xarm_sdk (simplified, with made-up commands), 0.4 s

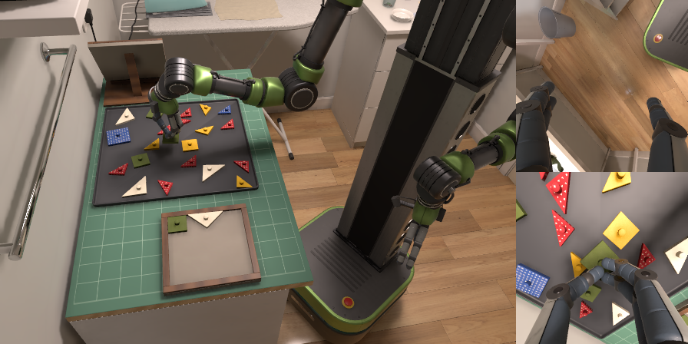R 499 -472 79, 0 0 -100, -32 95 0, 0, tips 0 -6 144, 12 8 147, -12 6 145. L 213 239 21, 36 24 -90, -89 -20 -41, 126, tips 0 75 145, 12 -74 147, -12 -74 147. Base. Camera 895 369 870, -47 -50 -73, -76 64 5
right.set_servo_cartesian([499.1, -472.0, 79.1, 179.9, 0.0, -161.2])
right.set_gripper_position(0)
right.move_thumb(0.0, -5.8, 144.5)
right.move_index(11.5, 8.2, 146.7)
right.move_middle(-11.5, 5.6, 145.3)
left.set_servo_cartesian([212.6, 239.4, 21.0, -155.3, 8.1, -73.4])
left.set_gripper_position(850)
left.move_thumb(0.0, 75.2, 145.4)
left.move_index(11.5, -74.1, 146.5)
left.move_middle(-11.5, -74.1, 146.5)
base.move(0.0, 0.0, 0.0)

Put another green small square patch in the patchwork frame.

right.set_servo_cartesian([505.6, -374.7, 82.6, 179.9, 0.0, -160.9])
right.set_gripper_position(2)
right.move_thumb(0.0, -3.4, 143.4)
right.move_index(11.5, 4.6, 145.4)
right.move_middle(-11.5, 4.7, 145.0)
left.set_servo_cartesian([212.5, 239.6, 20.9, -155.3, 8.1, -73.5])
base.move(0.2, 0.0, 0.0)
